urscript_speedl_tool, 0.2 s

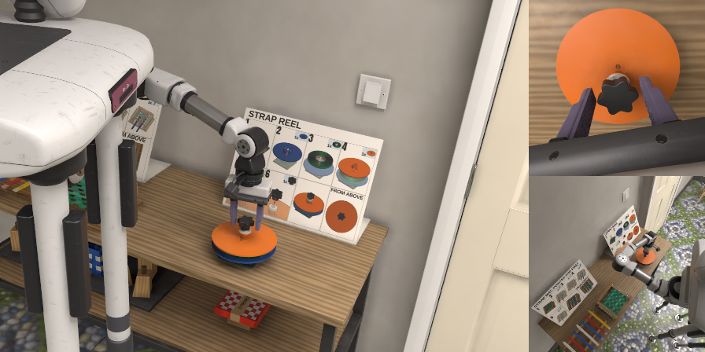R 21 773 1288, 1 100 0, -97 1 25, 54. Base. Camera 872, 4 44 90, 100 -9 0

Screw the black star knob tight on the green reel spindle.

speedl(in_tool([0.000, 0.000, 0.000, 0.00, 0.01, -1.59]), a=5)
rq_move(130)
set_base([0.000, 0.000, 0.00])
